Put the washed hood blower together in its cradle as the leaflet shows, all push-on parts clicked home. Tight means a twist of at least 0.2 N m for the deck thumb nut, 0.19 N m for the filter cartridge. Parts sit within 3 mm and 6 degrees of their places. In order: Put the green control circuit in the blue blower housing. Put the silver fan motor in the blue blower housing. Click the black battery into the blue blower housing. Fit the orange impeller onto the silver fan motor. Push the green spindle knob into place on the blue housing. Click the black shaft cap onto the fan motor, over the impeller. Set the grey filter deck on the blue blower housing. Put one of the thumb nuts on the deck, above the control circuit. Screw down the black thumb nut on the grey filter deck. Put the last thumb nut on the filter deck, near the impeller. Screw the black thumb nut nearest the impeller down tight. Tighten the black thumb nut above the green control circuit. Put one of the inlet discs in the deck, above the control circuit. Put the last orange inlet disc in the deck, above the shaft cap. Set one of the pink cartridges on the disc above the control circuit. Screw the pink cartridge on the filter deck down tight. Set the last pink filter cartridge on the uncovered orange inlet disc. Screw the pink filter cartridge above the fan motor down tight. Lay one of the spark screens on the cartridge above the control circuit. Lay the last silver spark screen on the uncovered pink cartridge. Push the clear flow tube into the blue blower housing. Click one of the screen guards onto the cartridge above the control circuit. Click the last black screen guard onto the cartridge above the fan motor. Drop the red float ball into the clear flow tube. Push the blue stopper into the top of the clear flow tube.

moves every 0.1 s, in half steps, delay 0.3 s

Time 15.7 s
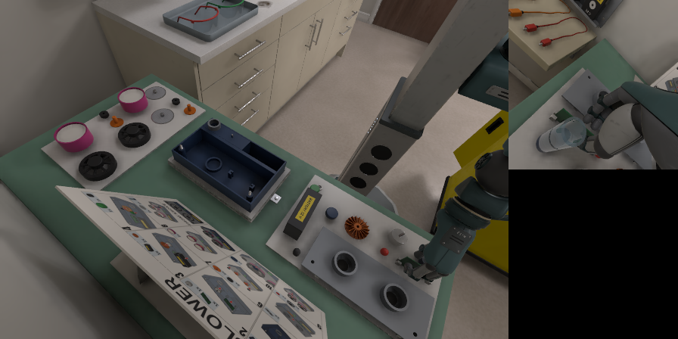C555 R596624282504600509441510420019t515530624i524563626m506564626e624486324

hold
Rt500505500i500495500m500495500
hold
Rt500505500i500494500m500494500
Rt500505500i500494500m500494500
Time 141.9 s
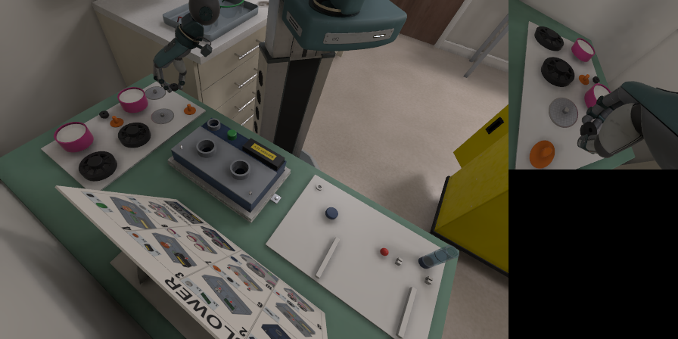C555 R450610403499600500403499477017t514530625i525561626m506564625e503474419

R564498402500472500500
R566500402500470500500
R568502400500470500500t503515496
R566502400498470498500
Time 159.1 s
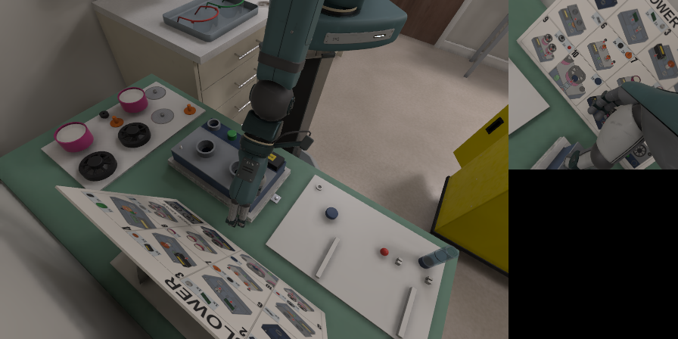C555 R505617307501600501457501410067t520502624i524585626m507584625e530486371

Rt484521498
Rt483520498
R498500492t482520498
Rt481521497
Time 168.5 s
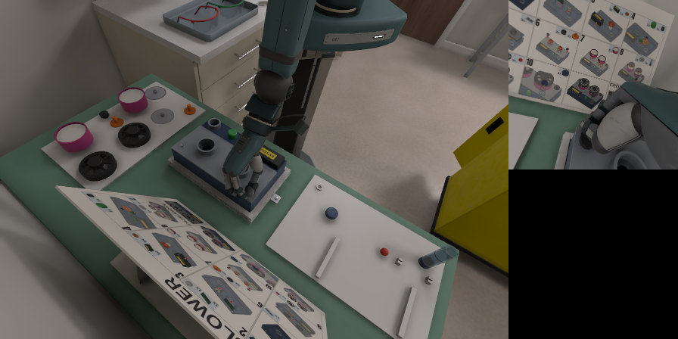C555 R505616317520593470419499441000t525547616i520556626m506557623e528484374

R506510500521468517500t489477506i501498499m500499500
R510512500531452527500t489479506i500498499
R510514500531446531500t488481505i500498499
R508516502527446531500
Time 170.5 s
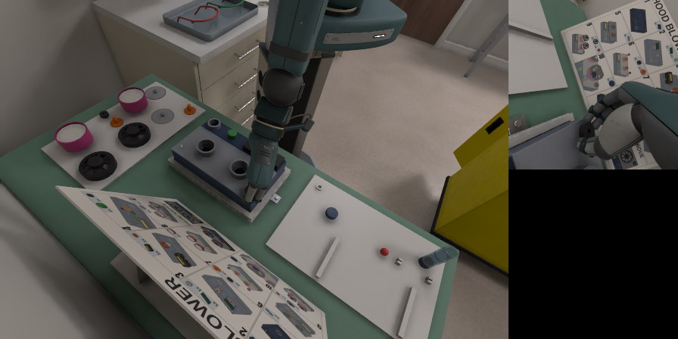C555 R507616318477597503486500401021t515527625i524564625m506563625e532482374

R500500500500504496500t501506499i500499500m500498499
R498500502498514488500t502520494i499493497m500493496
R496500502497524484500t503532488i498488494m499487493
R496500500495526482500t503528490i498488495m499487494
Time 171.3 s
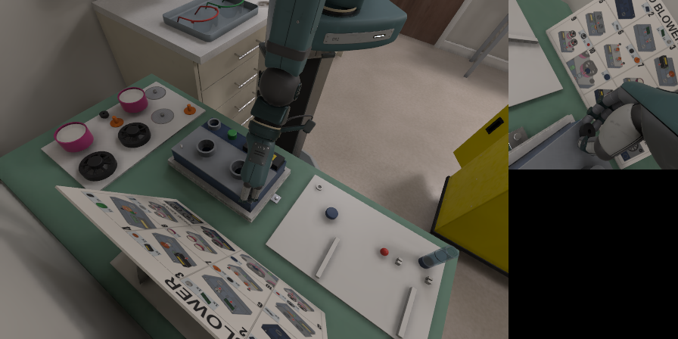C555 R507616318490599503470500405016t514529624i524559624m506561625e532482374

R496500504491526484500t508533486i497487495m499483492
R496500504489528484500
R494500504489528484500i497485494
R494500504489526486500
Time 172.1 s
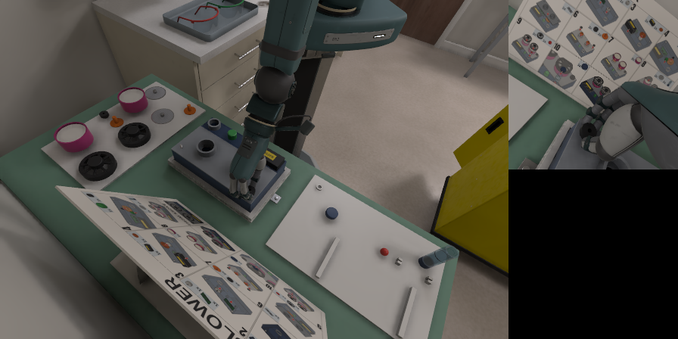C555 R507616318513598488435499424014t509531623i525559625m505561625e529482374

R496502506484524487500t515530487i495484493
hold
Rt517531487
hold
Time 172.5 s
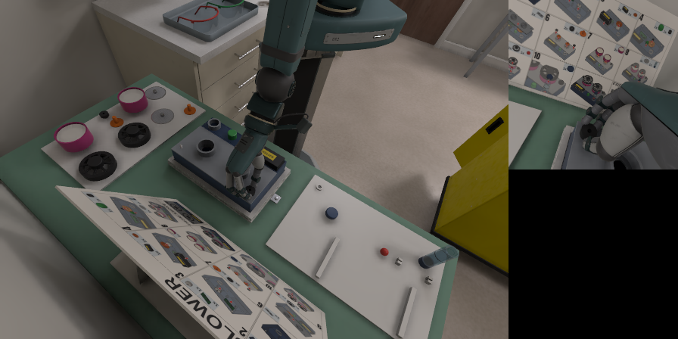C555 R506616318520594473421499438013t507532623i525559625m504561625e528483374

hold
Rt510518494i499490496m501491496
Rt501502500i500499500m500499500
Rt500498500i500502500m500502500
Rt500496500i499504500m499504500
R500502502t502493500i499508500m500508500
Rt505493501i500508500m501509501
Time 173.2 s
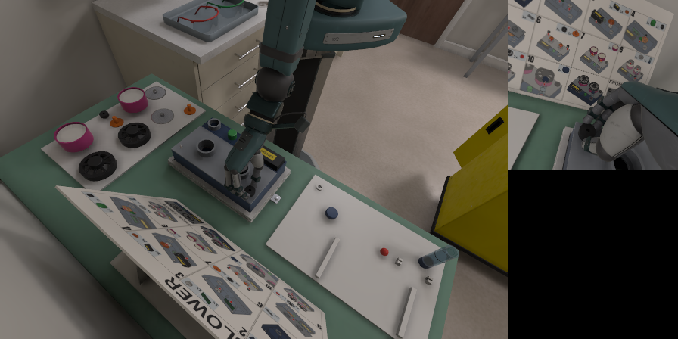C555 R506616318520593471419499441016t508530623i523562626m505561625e528483374

Rt506496501i501505500m501510501
Rm502509502
Rm502507501
Rm502505501
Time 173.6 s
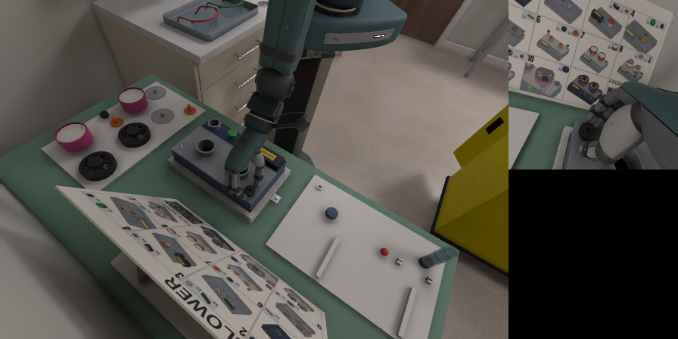C555 R506616319521593471419499441030t511524624i523570626m505567624e528483374

Rt501501500m502503501
Rm501501501
R502500496506490506500m499496500
R502498494519470517500m499495500
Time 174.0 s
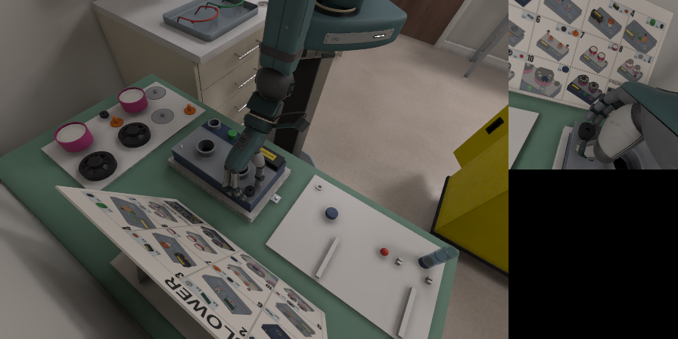C555 R506616319521593471419499441034t514523624i524570625m507575625e528484374

R504498492529454527500
R504498492529446531500
R506498494523446531500
R506498496519448533500
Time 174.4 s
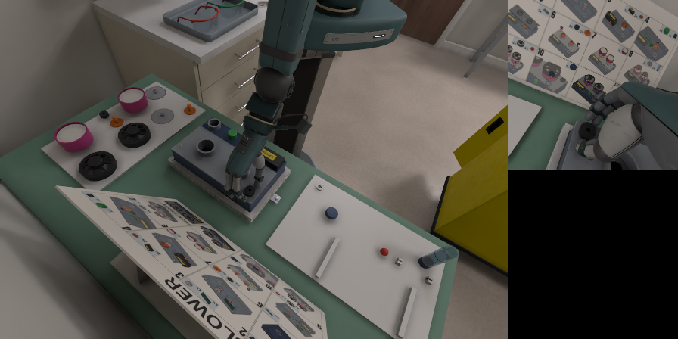C555 R506616318514598486433499426031t515524624i524570625m507571626e529482374

R508500498515446535500
R508500498513446536500
R508500498509458528500
R504500500505478514500
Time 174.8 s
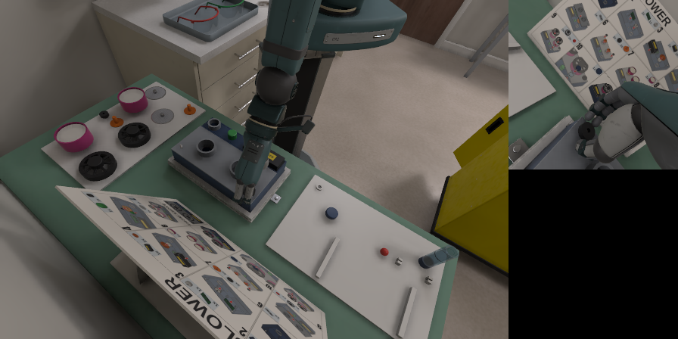C555 R506616318494600501463499407031t515524624i524570625m507570626e531482374

R502500500502494504500
hold
hold
Rt500504501i500495500m500494500
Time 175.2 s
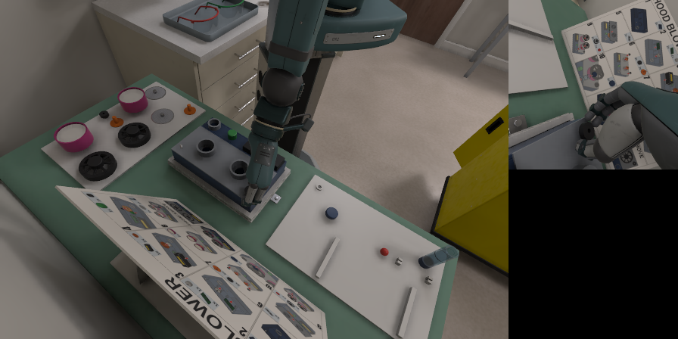C555 R507616318477597504487501401031t515524624i524570625m507570626e532482374

hold
Rt500504500i500495500m500494500
Rt500506500i500495500m500494500
Rt500501500i500495500m500494500
Ri500495500m500499500
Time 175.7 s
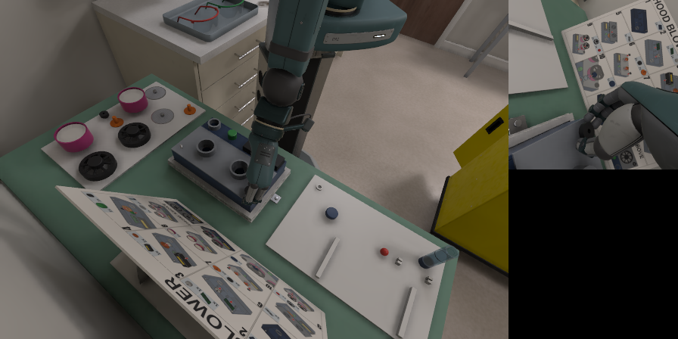C555 R507616318477597503487500401023t515527625i524566625m507565626e532482374

Rt500504499i500499500m500498499
Rt501516496i499495498m499493497
Rt503529490i498489496m499486494
Rt504537484i497483493m498482491
Rm499482491
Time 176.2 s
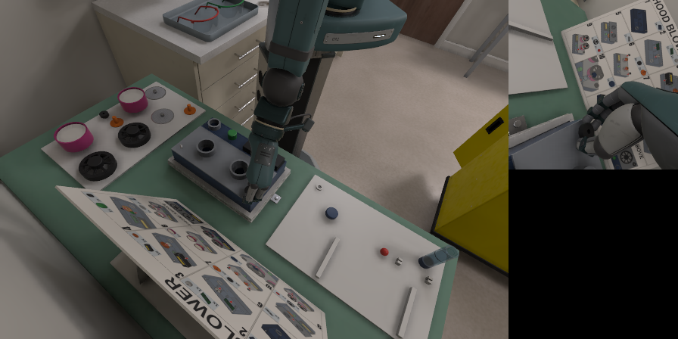C555 R507616318477597503487500401018t515529625i524562626m507562626e532481374

hold
hold
hold
hold
hold
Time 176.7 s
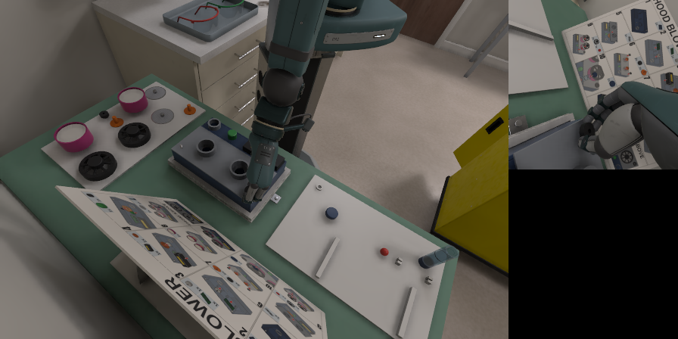C555 R507616318477597503487500401016t513530624i523561625m507561626e532482373

R498500500498506496500
R496500500496516488500
R496498500497524484500t507535484
R496498500497526482500
R494500502495526482500
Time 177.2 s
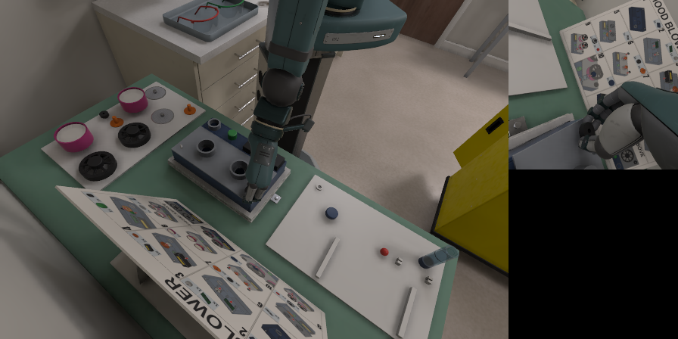C555 R507616318479598503484500401016t513530624i523561625m507561626e532482373

R494500502493528482500t511536484
R494500502493528482500
R494500504493528484500m497480490
R492500504491528484500
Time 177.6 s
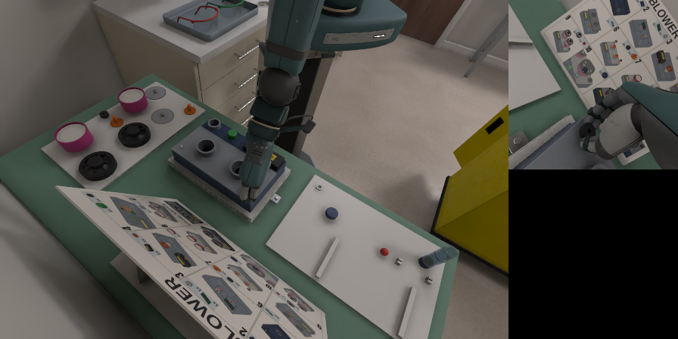C555 R507616318495600502463500407016t512530624i523560625m508562626e531482374

R492500506491528484500
R492500506489528484500t509534485m502482492
R492500506489528486500
R492500506487528485500
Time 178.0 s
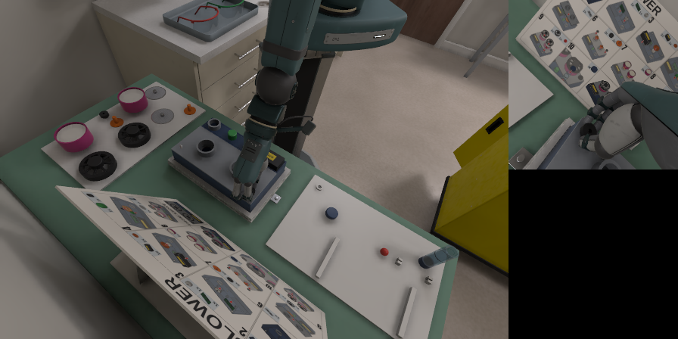C555 R507616318507600495445500417013t513532624i524560625m502560625e530482374

R496500506485528483500
R498500506485528483500i496482493m498482491
R498502504483526485500
R500502504484522487500
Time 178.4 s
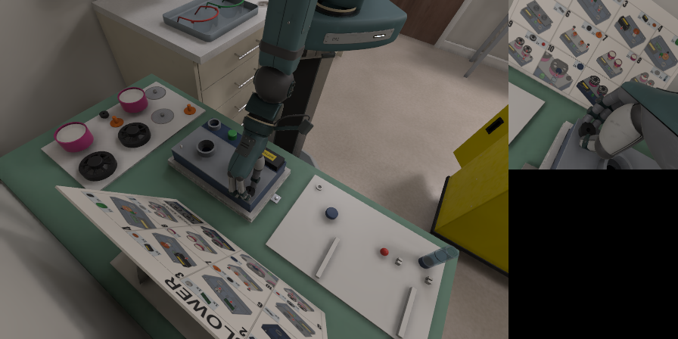C555 R506616318516597483429499430015t513531624i524562625m508561626e529482375

hold
hold
Rt513533485
hold
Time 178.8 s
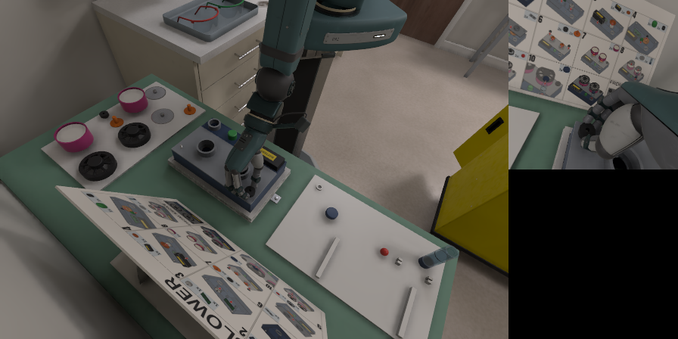C555 R506616318520593471419499441014t510532624i523562625m505561625e528483374

hold
Rt508519494i498489496m500490496
Rt501502500i500499500m500499500
Rt500498500i500502500m500502500
Rt500496500i500504500m500504500
Rt502492500i500508500m500508500
Rt504492500i500508499m500509500
Rt504495501i500504500m501510501
Rt503499500m501508501
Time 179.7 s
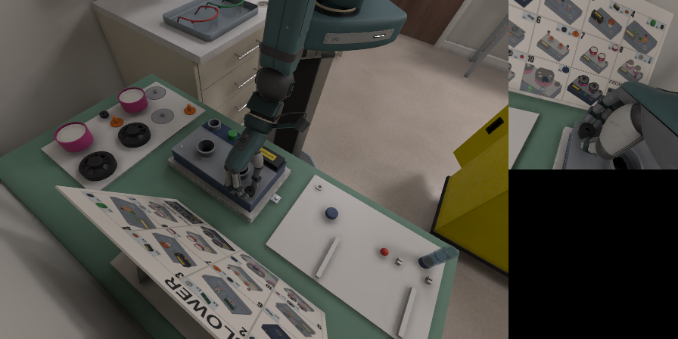C555 R506616319520593471419499441020t510529624i524565626m506563625e528483374

Rt502501500i500499500
hold
hold
Rm500502501
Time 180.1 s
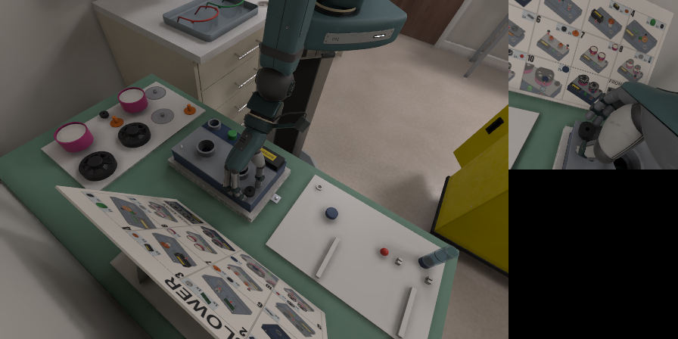C555 R506616319521593471419499441034t514523624i524571626m506572625e528483374

Rm500501501
hold
Rm500500501
R500500498506490504500
R502500494519470517500m500500501
R504500490529452527500m500500501
R506498492529446531500m500500501
R508498494523446531500m500499500
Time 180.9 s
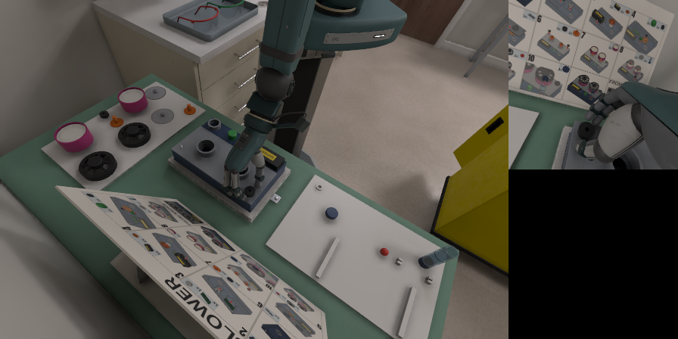C555 R506616319520594473421499439032t515523624i524570625m507572625e528483374

R508498494519448533500m500498499
R508500496515446535500
R508502498513446536500
R506502500509458528500
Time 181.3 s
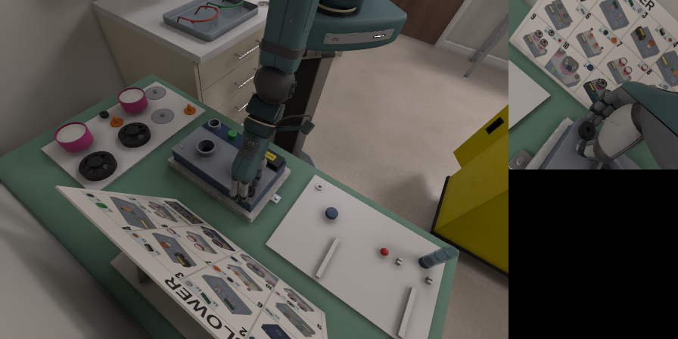C555 R506616318504600497449499414032t515523624i524570625m507572626e530482375

R504500500503478514500
R502500500502494504500
hold
hold
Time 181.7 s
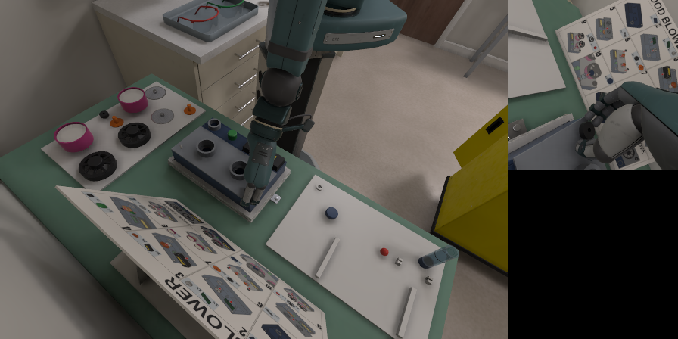C555 R507616318477597503486500401032t515523624i524570625m507570625e532482374

Rt500504500i500496500m500495500
hold
Rt500504500i500496500m500495500
Rt500504500i500496500m500495500
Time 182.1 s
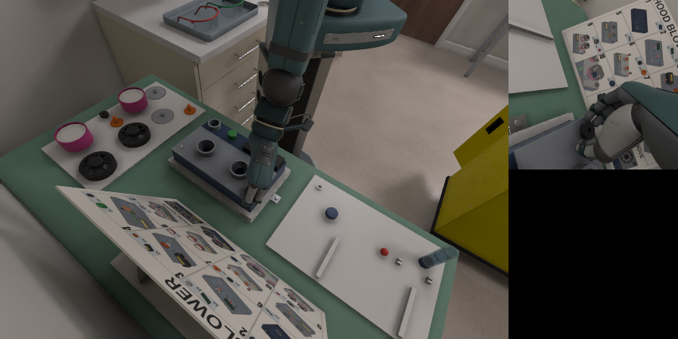C555 R507616318477597504487500401032t515523624i524570625m507570625e532482374

R500500500i500496500m500495500
Rt500504500i500496500m500498500
Rt500499500i500498500m500501500
Rt501511497i499495498m499494497
Rt502524492i498489497m499488495
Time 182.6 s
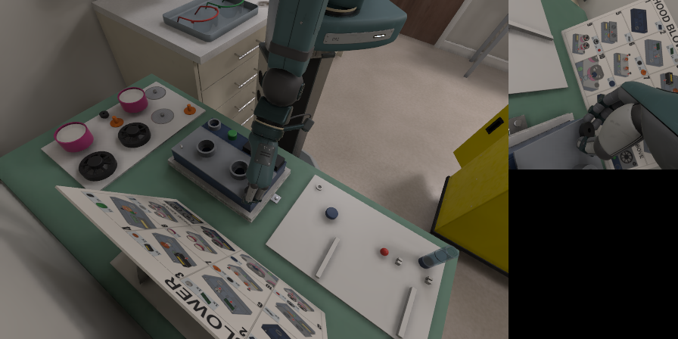C555 R507616318477597504487500401019t515529624i524563625m506563625e532482374

Rt503527490i498488496m499486494
Rt503523492i499489496m500488495
Rt503523492i499489496
hold
Rt503526490i498488496m499486494
Rt504530488i497486495m499485494
Rt505533486i497484495m499484493
R500500500498506496500
R498498500496516488500i498484494
R496498500497524484500
R496500500497526482500
